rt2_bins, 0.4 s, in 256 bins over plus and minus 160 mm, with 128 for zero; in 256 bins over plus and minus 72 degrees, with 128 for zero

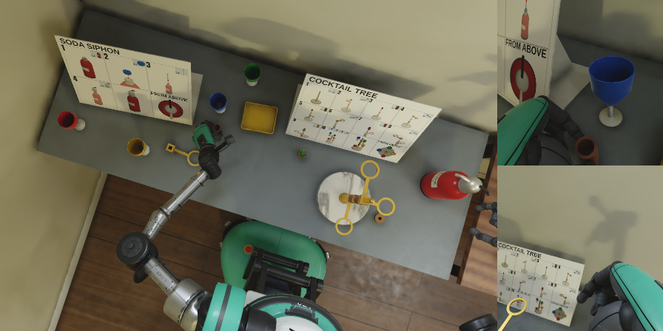R 459 -303 502, 0 49 -87, 100 1 1, 24, tips 15 19 124, 15 74 125, 6 44 74, -10 40 66, -21 39 59. L 540 406 39, 39 -23 -89, -50 -87 0, 12, tips 15 -27 124, 15 -65 125, 6 -44 68, -9 -40 59, -21 -39 54. Base. Camera 368 242 1414, 6 1 -100, 29 -96 1

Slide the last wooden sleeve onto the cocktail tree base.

0 128 128 128 128 128 128 190 128 128 128 128 128 128 128 128 128 128 128 128 128 128 128 124 113 174 128 128 123 255 128 128 128 128 128 128 128 128 125 127 127 127 128 127 126 128 128 128
